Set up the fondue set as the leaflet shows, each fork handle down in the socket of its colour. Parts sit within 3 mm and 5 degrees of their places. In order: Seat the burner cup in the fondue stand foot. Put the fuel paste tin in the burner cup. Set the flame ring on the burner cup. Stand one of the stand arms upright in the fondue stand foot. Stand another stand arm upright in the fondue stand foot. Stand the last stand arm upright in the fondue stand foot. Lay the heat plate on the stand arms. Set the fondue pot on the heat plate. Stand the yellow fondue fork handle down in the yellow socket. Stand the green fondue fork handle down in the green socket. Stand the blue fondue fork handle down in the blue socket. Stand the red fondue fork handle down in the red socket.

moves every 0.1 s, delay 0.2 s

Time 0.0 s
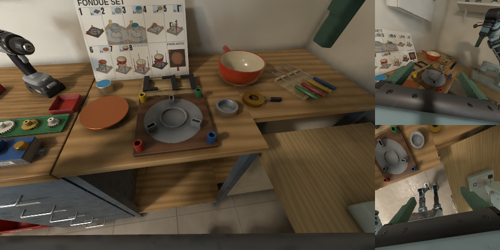C551 R553517295500600500600500500110e616499268 L428531298580508559559497420110e377596232

hold
R500497500 L500497500
R500490499e499493500 L500490499e495488494
R500482498501500500500e499484499 L500482499501500500500e494477490
R500475498e499478497 L500475499e494472491
R500472499e497474495 L500472499e492469494
R500476500e498476495 L500475499500500500500e495472494
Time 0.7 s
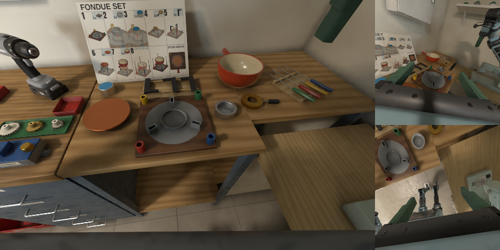C551 R553516296500600501600500500110e616501270 L428530299580507559559498420110e375596232

R500479500e499479496 L500479500e499476494
R500479500501500500500e499478496 L500479500e499476494
R500479500e499479496 L500479500e499476493
R500482500500500500500e499481497 L500482500e500477491
R500488502499500500500e500484498 L500488502e503481489
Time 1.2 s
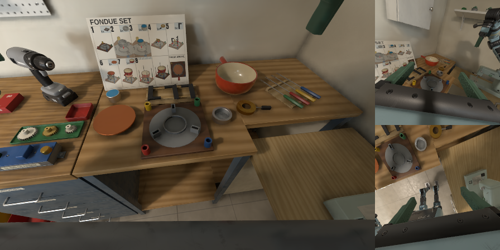C551 R553516301500600502600500500110e615501273 L428530305580507559559498420110e372594235

R500497504498500500500e500492500 L500498503499500500500e502488489
R500502503
L500502501499500500500
R500498499
hold
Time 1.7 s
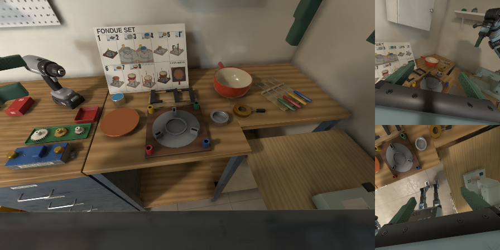C551 R553522308500600499600500500110e614503277 L428536311580507559559497420110e373594235

hold
B500497495
B499490483
B497482469
B496475458
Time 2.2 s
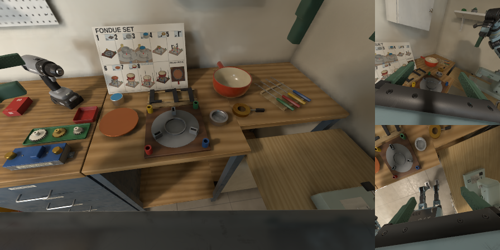C551 R553521307500600500600500500110e614503278 L429535311580507559559497420110e373594234

B495472453
B495472453
B496477460
B498484471
B499492486
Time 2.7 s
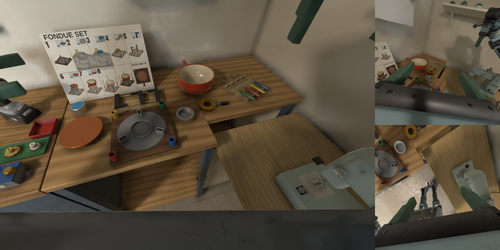C551 R553521307499600500600501500110e611503279 L428535311580508559559497420110e370594233

hold
hold
hold
hold
hold
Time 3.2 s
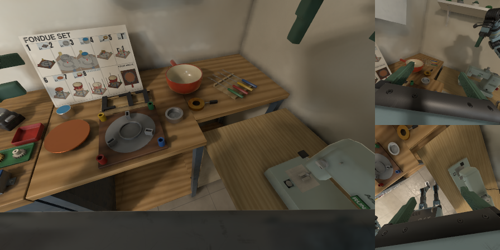C551 R553521307500600500600500500110e615503277 L428535311580507559559497420110e373594235

L507508509496501498500
L514517519491501497500
L521523528488501497500
L527526532486502498496
L531528533486501501500e497486525
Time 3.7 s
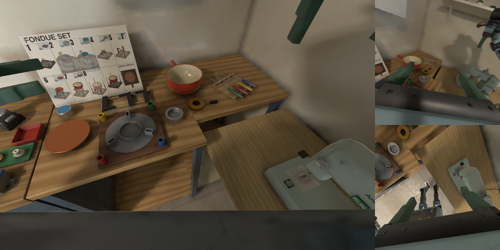C551 R553521307500600500600500500110e614503277 L433540316581510557558488420110e372593236

L533528531487500504500e501487531
L535528529489500506500e506490535
L536529527490500508497e512494538
R500500500 L537530524491500509500
L538531522492500510500
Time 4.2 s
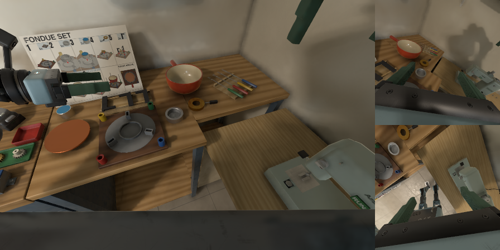C551 R553521307500600500600500500110e614503277 L451556333581528551558473423103e372587251

L537533520493499512500
L535535519494498513500
L533539518495498514500
L529542517497497515500
L522545517498496516500
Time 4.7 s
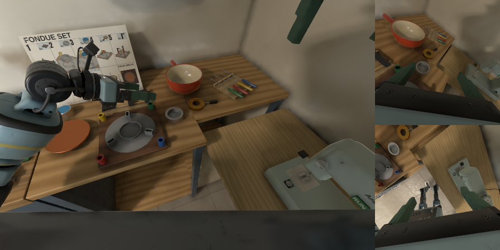C551 R553521307500600500600500500110e614503277 L471574345571552547565476428103e384587270

L516547517498496516500
L509546517498496515500
L505542516499496513500
L502532513500497510500
L500521508500498507500
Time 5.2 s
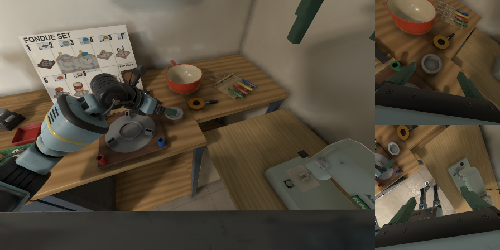C551 R553521307500600500600500500110e614503277 L481600354550572548574493433103e398589280

L499510504
hold
hold
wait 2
L505507504499500500500
L509514509
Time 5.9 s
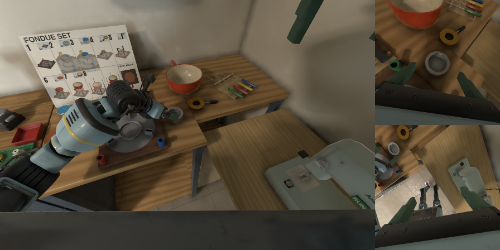C551 R553521307500600500600500500110e614503277 L481608357542576550576500435103e402591282

L510516511
L509515510
L508514509
L507513508
L507512507
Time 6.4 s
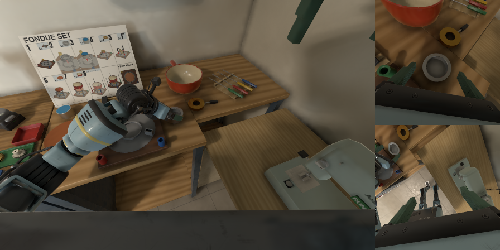C551 R553521307500600500600500500110e614503277 L485614361542576549576499435103e407592283

L506510506
L503505504
hold
hold
L500500500500499500468
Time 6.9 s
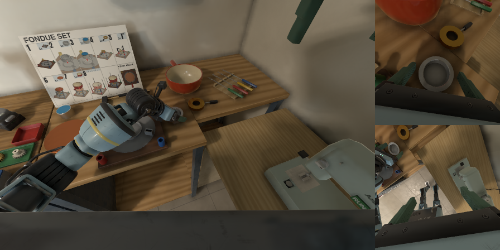C551 R553521307500600500600500500110e614503277 L488620365542576549576499435103e411593284

hold
hold
hold
hold
hold
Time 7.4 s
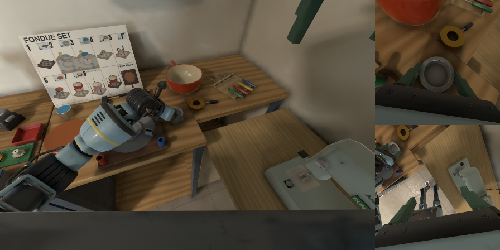C551 R553521307500600500600500500110e614503277 L488620365542576549577499436079e411593284

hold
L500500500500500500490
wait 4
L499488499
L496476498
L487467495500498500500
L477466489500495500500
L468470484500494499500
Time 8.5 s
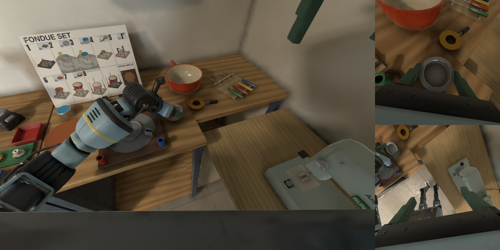C551 R553521307500600500600500500110e614503277 L487613364542576549577499436079e410592285

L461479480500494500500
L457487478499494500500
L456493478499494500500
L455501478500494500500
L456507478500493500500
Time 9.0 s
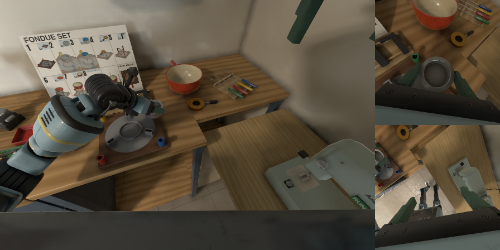C551 R553521307499600500600501500110e614503277 L467600354536576554584499445079e395588279

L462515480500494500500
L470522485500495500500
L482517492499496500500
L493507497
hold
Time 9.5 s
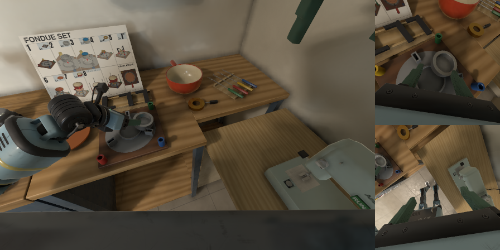C551 R553521307499600500600501500110e614503277 L446607344530576558589499455069e378587262

L501500500500500500503
hold
L500500500500500500516
L504495499499500502500
L509488498498499505516
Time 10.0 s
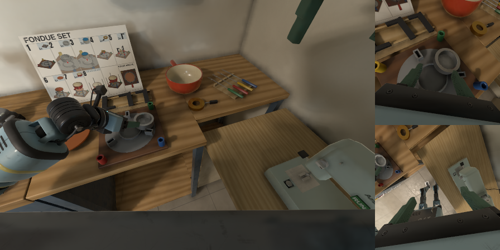C551 R553521307500600500600500500110e614503277 L446608344529576557590499456079e377587260

L514484498497499506500
L517484498496499507500
L515490500496499507500
L511497502497500505500
L506501501
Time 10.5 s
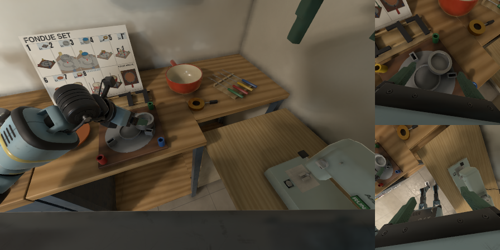C551 R553521307500600500600500500110e614503277 L452601343521582554590506457102e383586269

L502500500500500501500
hold
hold
hold
L502509506
L503516511
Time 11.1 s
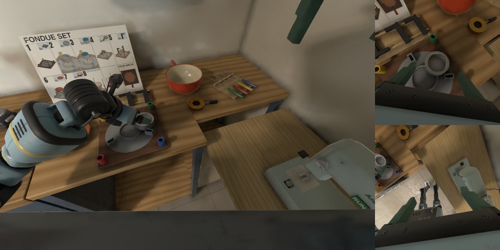C551 R553521307500600500600500500110e614503277 L454601344518583553590508457102e387586274

L504518512
L504517511
L503516510
L503514509
L502512508
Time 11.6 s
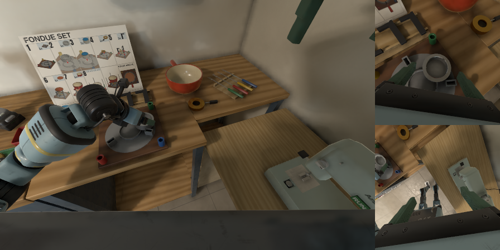C551 R553521307500600500600500500110e614503277 L456608348518583553590508457102e389588274

L502511507
L502506504
hold
hold
L499500500500500499469
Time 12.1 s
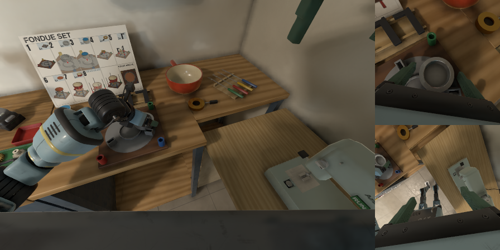C551 R553521307500600500600500500110e614503277 L457614352518583553590508457102e392590274

hold
L500500500
hold
hold
hold
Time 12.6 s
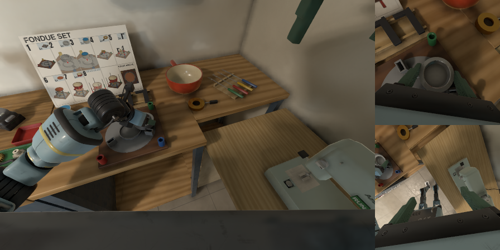C551 R553521307500600500600500500110e614503277 L457614352518583553590507457078e392590274

L500500500500500500490
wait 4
L500489499
L498479498501500500500
L488476492502500497500
L478481484503500494500
L473493481504500493500
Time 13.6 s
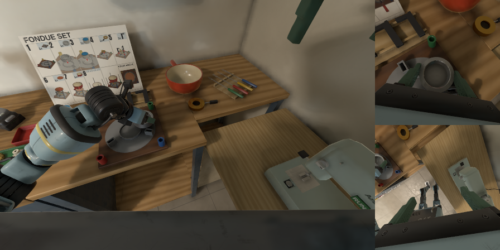C551 R553521307500600500600500500110e614503277 L457610352518583553590508457078e391589275

L475506483504500494500
L483512489503500495500
L491512494
L497507497500500499500
hold
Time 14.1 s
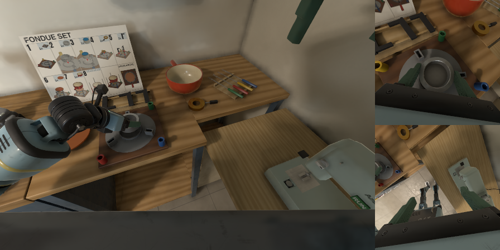C551 R553521307500600500600500500110e614503277 L445608344527577558590500457078e377587260

L500500500
hold
hold
L500504500501500500500
L499508500502500500500
L499509500
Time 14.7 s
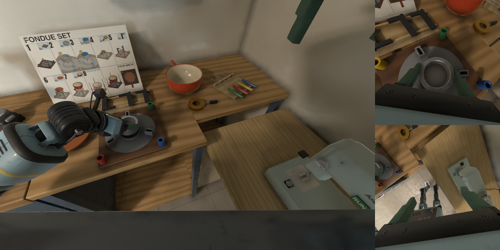C551 R553521307500600500600500500110e614503277 L444610343528576558590499457078e376587258

L500508500
L500508500
L500508500
L500505500
L500502500
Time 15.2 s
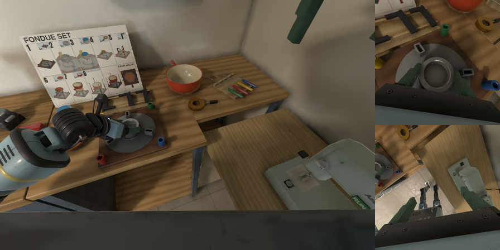C551 R553521307500600500600500500110e614503277 L444615343528575559590500457078e376589256

hold
hold
L500502500501500500514
hold
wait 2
L500499500
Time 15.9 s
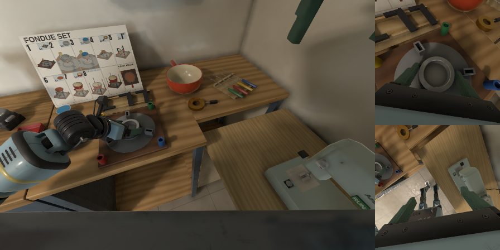C551 R553521307500600500600500500110e614503277 L444616343528575560590500457092e376589255

hold
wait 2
L498490497
L493479496500498500497
L481476504499494500500
L469478515499490500497
